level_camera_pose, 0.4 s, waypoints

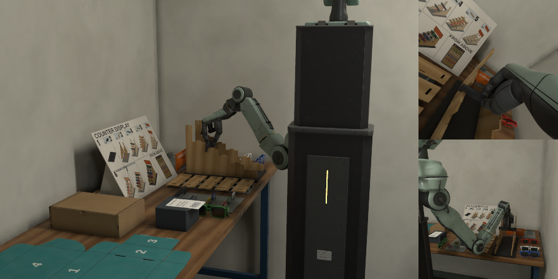R 2 513 2313, -8 99 9, -90 -11 43, 0, tips 20 44 148, 32 61 150, 8 65 150, -14 52 67. Base. Camera 656, 0 21 98, 100 1 0
R500628828492599509410489543000t500500500i500500500m500500500r500500500 B500500500

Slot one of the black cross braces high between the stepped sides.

R501628829492599511410489543000t504524490i495483492m500491495
